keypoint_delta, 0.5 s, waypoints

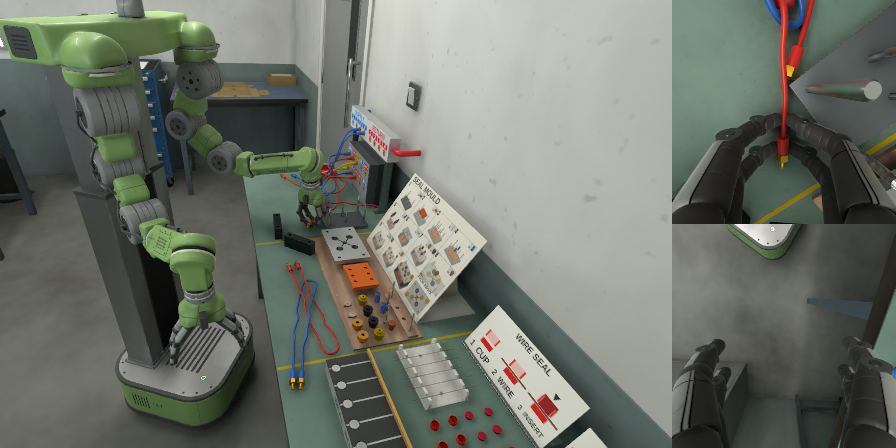R -245 704 594, 0 100 0, 93 0 36, 126, tips 18 -74 147, 18 74 147, -18 74 147, -18 -74 147. L -41 738 1216, 6 99 12, 92 -1 -40, 3, tips 18 9 147, 18 -10 147, -18 -13 146, -18 11 146. Base. Camera 756, 3 52 85, 100 -6 0

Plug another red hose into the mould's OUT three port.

R500500500 L500476500496500501504500498t500475486i500534479m500532483r500469482 B500500500
